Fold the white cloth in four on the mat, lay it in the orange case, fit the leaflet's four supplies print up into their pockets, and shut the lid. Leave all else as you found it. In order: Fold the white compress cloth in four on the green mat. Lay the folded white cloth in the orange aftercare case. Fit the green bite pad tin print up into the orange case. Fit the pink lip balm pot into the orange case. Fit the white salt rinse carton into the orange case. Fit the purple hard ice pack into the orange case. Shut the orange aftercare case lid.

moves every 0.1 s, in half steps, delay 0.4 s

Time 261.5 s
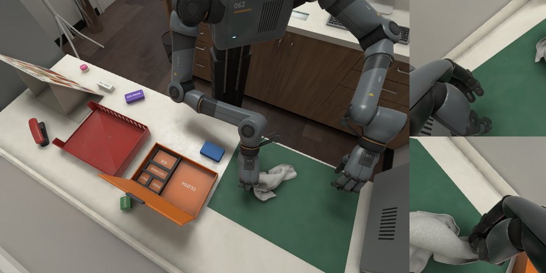C563 R531682292499599489487489401000t516547619i524552624m506556625r487548621e469655382 L606669291495599488541513590036t517479624i526427624m506427625r485428621e649621403

R491500522502506501500 L456512493505506497500
R489500522500506500500 L456512493505504497500
R490500520 L456510493503504497500
R492498521500504500500 L454508493502504499500
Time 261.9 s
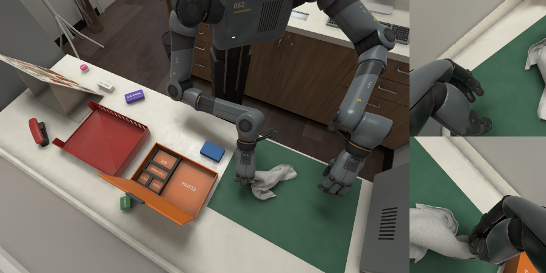C563 R528682296499599489484489402000t516547619i524552624m506556625r487548621e467656386 L596671290496600491544510589036t517479624i526427624m506427625r485428621e644623397

R491498522500506500500 L456510493504504499500
R491500522 L457512491505504497500
R490500520502504501500 L459512492503504497500
R490498520502506501500 L456510493502506499500
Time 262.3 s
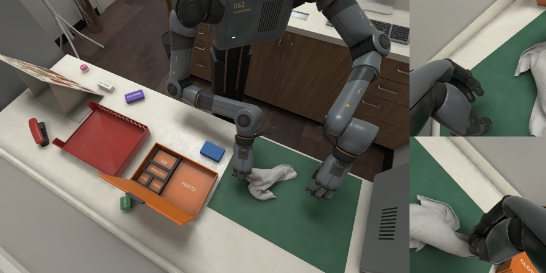C563 R527682301498599489481489403000t516547619i524552624m506556625r487548621e466658389 L587674288498600495548506588036t517479624i526427624m506427625r485428621e639624392

R490500520e491500510 L458508494502506499500
R494500513500502500500 L474506497
hold
hold
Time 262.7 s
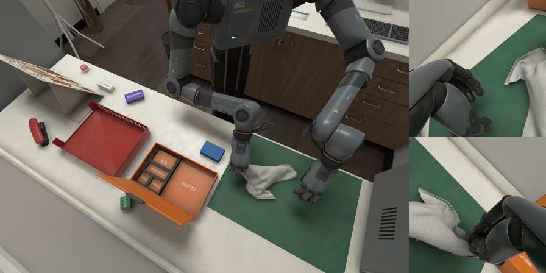C563 R525682306498599489477489403000t516547619i524552624m506556625r487548621e465659393 L577677287499600498550502586036t517479624i526427624m506427625r485428621e632624387

hold
hold
L484508491500504500500t500502500i500498500m500497500r500497500
L463516483500508500500t500506500i501495500m500494500r499494500
